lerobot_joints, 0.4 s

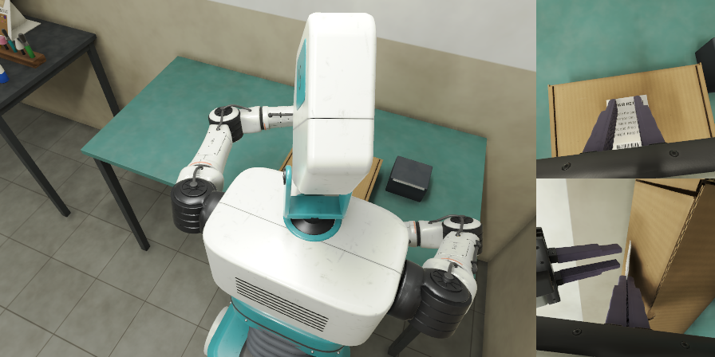R joints 63 16 -113 112 -28 -82 -162, 489 63 108, 91 37 -18, -19 0 -98, 0. L joints 78 21 -79 88 59 -87 -115, 581 69 120, 38 0 -93, 0 -100 0, 29. Torso joints 364. Base. Camera -290 -77 1018, 58 26 -77, 42 -91 1
{"right_j1.pos": 63.1, "right_j2.pos": 16.4, "right_j3.pos": -112.5, "right_j4.pos": 111.9, "right_j5.pos": -28.1, "right_j6.pos": -81.6, "right_j7.pos": -161.5, "right_grip.pos": 0, "left_j1.pos": 78.3, "left_j2.pos": 20.7, "left_j3.pos": -79.1, "left_j4.pos": 87.6, "left_j5.pos": 58.8, "left_j6.pos": -86.5, "left_j7.pos": -115.5, "left_grip.pos": 22, "t1.pos": 364.1, "forward.pos": 0.0, "left.pos": 0.0, "turn_left.pos": 0.0}

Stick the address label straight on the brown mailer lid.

{"right_j1.pos": 63.1, "right_j2.pos": 16.4, "right_j3.pos": -112.5, "right_j4.pos": 111.9, "right_j5.pos": -28.1, "right_j6.pos": -81.6, "right_j7.pos": -161.5, "right_grip.pos": 1, "left_j1.pos": 77.2, "left_j2.pos": 20.7, "left_j3.pos": -79.7, "left_j4.pos": 87.3, "left_j5.pos": 57.8, "left_j6.pos": -85.4, "left_j7.pos": -115.3, "left_grip.pos": 22, "t1.pos": 364.1, "forward.pos": 0.2, "left.pos": 0.0, "turn_left.pos": 0.0}
